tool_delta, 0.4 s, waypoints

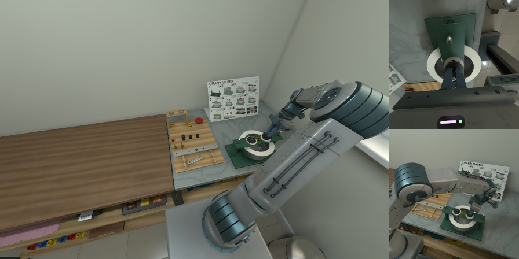R 407 527 481, -29 96 -6, 22 0 -98, 9. Base. Head -14 46. Camera 697, 0 72 70, 100 0 0

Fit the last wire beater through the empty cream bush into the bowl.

R501500506500500500491 B500500500
